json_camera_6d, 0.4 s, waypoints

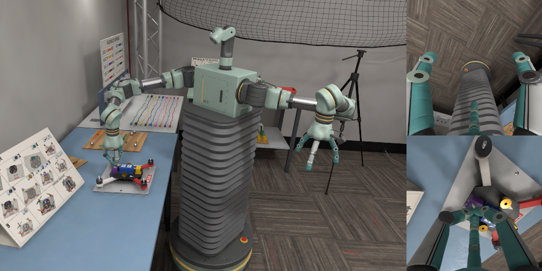R -423 129 1415, -6 91 41, 100 5 4, 1, tips 0 -9 147, 7 4 147, -8 5 147. L 418 86 1115, -7 91 41, -52 32 -79, 142, tips 0 82 147, 71 -41 147, -71 -41 147. Base. Camera 810, 6 -91 -41
{"right": {"position": [-0.423, 0.129, 1.415], "rotation": [-0.016, -0.411, 0.911, 0.998, 0.050, 0.040], "gripper": 0.001, "thumb": [0.000, -0.009, 0.147], "index": [0.007, 0.004, 0.147], "middle": [-0.008, 0.005, 0.147]}, "left": {"position": [0.418, 0.086, 1.115], "rotation": [0.849, 0.266, -0.457, -0.525, 0.316, -0.790], "gripper": 0.142, "thumb": [0.000, 0.082, 0.147], "index": [0.071, -0.041, 0.147], "middle": [-0.071, -0.041, 0.147]}, "base": [0.000, 0.000, 0.000]}

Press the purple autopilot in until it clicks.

{"right": {"position": [-0.424, 0.135, 1.417], "rotation": [-0.016, -0.411, 0.911, 0.998, 0.050, 0.040], "gripper": 0.000, "thumb": [0.000, -0.003, 0.144], "index": [0.000, 0.000, 0.144], "middle": [0.000, 0.000, 0.144]}, "left": {"position": [0.418, 0.086, 1.115], "rotation": [0.849, 0.265, -0.457, -0.525, 0.316, -0.790], "gripper": 0.142, "thumb": [0.000, 0.082, 0.147], "index": [0.071, -0.041, 0.147], "middle": [-0.071, -0.041, 0.147]}, "base": [0.000, 0.000, 0.000]}
